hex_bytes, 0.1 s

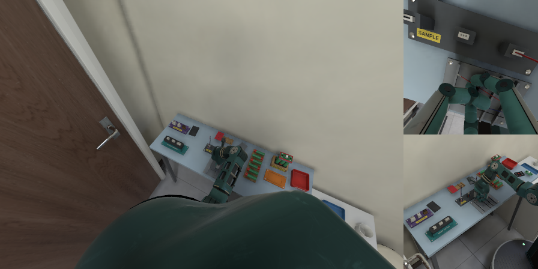R 91 806 362, -8 99 7, 74 11 -66, 9, tips 0 22 119, 8 4 150, -6 3 150. Base. Head -35 55. Camera 824, 0 82 57, 100 0 0

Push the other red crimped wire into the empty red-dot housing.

800800800800800800FFF800800814800800800800800800800800800800800
